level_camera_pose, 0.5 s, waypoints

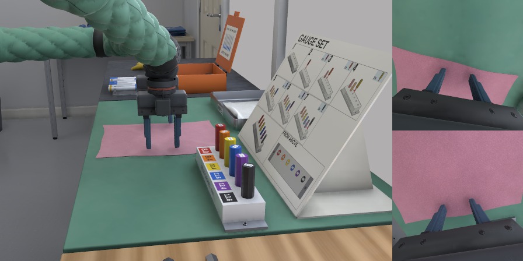R -79 341 960, -1 100 0, 99 1 14, 55. L -106 340 1151, 0 100 0, 99 0 14, 55. Base. Camera 362, 0 31 95, 100 0 0
R480585490499600500599501514055 L474585538500600500599500514055 B500500500

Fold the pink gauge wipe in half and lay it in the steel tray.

R480588490500600500599500515045 L473588538500600500599500514045
